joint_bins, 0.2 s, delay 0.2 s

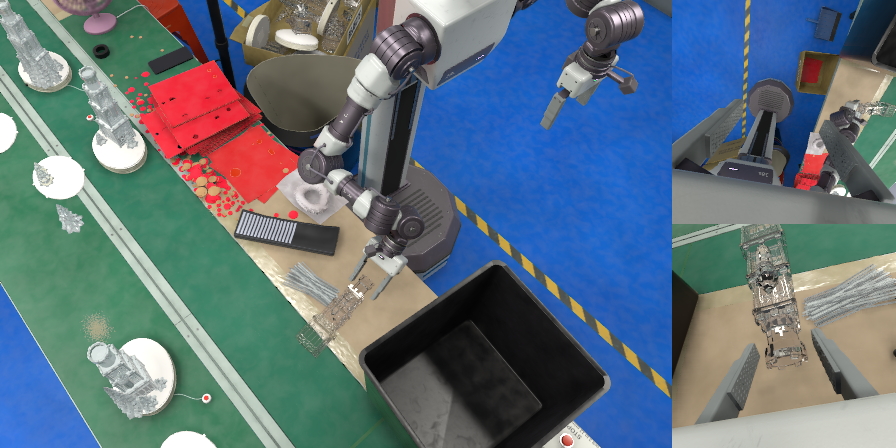R joints -7 39 -1 110 -45 -101 132, 364 -506 54, 12 -71 -70, -99 -17 0, 69. L joints 158 -9 -133 83 -36 72 -167, 443 -52 546, 0 0 -100, 0 -100 0, 104. Torso joints 762. Camera 772 -922 1436, -39 30 -87, 60 80 1

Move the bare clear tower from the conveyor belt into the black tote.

128 128 127 127 128 128 128 93 128 128 128 128 128 128 128 255 128
